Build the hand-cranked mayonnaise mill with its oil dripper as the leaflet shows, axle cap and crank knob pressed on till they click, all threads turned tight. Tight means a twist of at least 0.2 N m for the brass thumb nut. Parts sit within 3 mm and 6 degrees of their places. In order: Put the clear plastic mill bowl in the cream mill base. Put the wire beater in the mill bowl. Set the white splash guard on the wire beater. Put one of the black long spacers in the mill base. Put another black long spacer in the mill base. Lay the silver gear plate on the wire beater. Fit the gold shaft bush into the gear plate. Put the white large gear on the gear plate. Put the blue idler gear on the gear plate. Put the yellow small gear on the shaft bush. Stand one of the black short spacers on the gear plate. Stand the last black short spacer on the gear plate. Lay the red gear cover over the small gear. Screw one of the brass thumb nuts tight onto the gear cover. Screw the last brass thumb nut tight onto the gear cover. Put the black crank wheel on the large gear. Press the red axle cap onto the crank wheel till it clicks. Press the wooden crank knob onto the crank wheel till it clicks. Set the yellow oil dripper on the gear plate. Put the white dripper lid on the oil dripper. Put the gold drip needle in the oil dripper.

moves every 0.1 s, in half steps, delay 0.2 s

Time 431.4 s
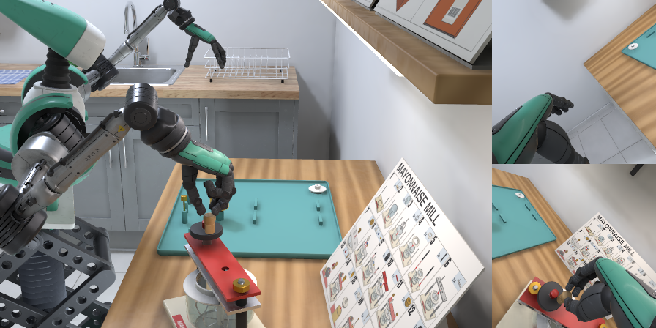C521 R479604471500600503593499537006t515535625i524557625m507556626r490540566l479539560e395608470 L464588723500600500400500506096t515512623i521394624m504394625r487393622l472396602e377594720

Rt500505500i500495500
R500504500t500504499i499497499m500497499
R500508500t501513495i498493497m499494496r500501498l500500498
R500510500t502520492i497491496m499491495r500500497l500500497
R500512500t501515494i498493498m499494497r500500497l501500497
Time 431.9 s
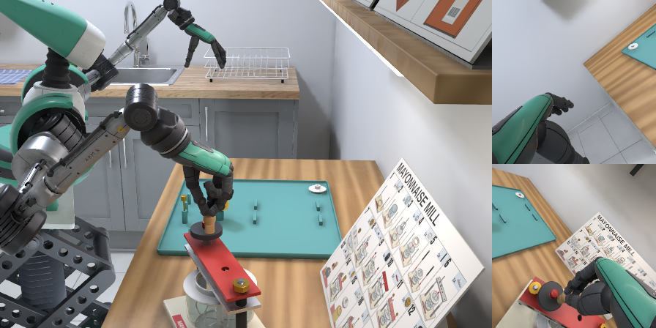C521 R479604471500600503593499537000t515541625i524551625m507550625r490540566l479539560e394608470 L464588723500600500400500506096t515512623i521394624m504394625r487393622l472396602e377594720

R500516500t502522490i497489496m499491495r500500497l501501497e499510501
R500520500t503526487i497487494m498488493r500500497
R501524499t503524488i497488494m499490494r500500497l500500498
R501526499t503521490i497490495m498491495r500500497l500500498
R501528499t503524488i497488494m499490494l500500498
